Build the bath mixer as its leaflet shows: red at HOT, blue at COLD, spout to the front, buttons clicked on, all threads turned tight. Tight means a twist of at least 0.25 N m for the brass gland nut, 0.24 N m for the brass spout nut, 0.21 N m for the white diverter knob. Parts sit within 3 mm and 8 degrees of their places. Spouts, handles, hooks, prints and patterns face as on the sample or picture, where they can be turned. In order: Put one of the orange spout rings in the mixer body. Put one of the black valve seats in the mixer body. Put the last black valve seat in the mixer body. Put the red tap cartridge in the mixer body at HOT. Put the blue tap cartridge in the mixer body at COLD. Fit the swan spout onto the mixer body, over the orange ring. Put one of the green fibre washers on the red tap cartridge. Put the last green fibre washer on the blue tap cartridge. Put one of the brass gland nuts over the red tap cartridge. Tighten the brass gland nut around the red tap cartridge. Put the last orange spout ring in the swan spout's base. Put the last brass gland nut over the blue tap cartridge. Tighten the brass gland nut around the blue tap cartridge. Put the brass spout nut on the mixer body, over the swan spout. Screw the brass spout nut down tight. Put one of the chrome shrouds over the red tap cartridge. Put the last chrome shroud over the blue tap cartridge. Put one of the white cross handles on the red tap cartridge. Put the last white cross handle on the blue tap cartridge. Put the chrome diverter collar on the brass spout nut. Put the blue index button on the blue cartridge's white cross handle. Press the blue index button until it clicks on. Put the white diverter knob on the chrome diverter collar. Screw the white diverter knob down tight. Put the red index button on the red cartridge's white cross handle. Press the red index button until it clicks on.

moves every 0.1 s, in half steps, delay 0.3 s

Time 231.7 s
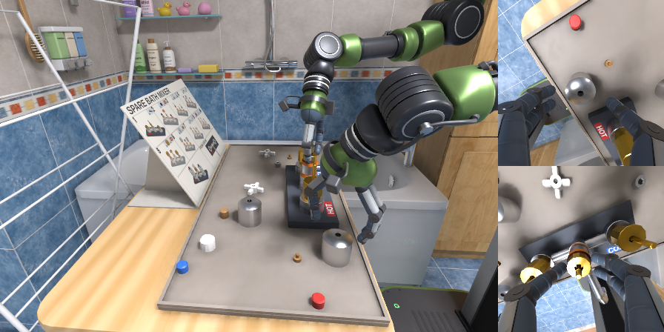C526 R535567413501600502520497598037t500471644i512524646m488526646e620494445 L537577355500600500422500563074t500546645i512455646m488455647e635501343

R506496500503330501500t500501501i500503500m500501500
R506496500500332500500i500504500
R504496500499332498500t500500501m500501500
R505496502501332497500
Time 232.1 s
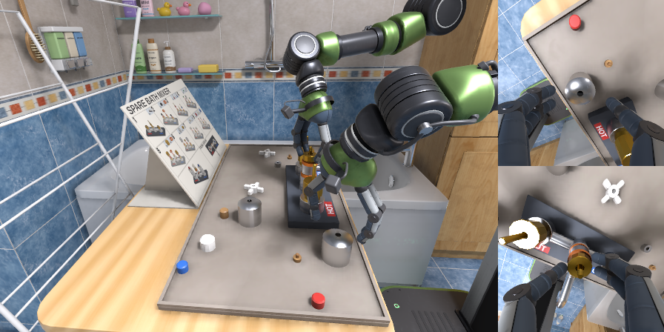C526 R535567412496600504437494577037t500471644i512524646m488527646e607488441 L537577355500600500422500563074t500546645i512455646m488455647e635501343

R505496502501330497500
R505496502501330497500t500499500
R503496503501330497500
R503496501501332497500
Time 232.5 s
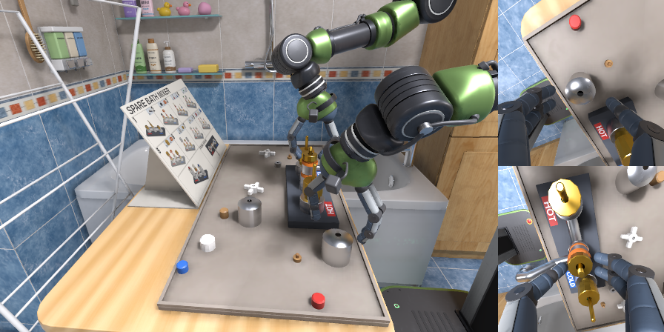C526 R535567413494600500400494500039t500472645i512528646m488527646e600482436 L537577355500600500422500563074t500546645i512455646m488455647e635501343

R503498503502332499500
R501498504502330499500
R501498504502330499500
R501498504503330501500
